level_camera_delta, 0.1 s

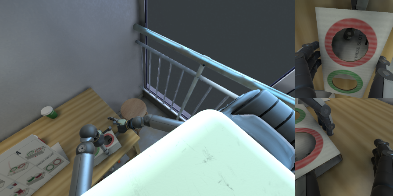R -255 814 305, -85 53 2, -6 -14 99, 126, tips 0 -77 145, 23 74 147, 0 74 147, -23 74 147. L -290 797 207, -3 100 5, 61 6 -79, 126, tips 0 85 141, 23 -60 147, 0 -60 147, -23 -60 147. Base. Camera 841, 0 82 57, 100 0 0

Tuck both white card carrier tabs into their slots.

R504512500509500495492t500511504i500500500m500500500r500500500 L498503501502500501484t500485506i500502500m500499500r500501500 B500500500
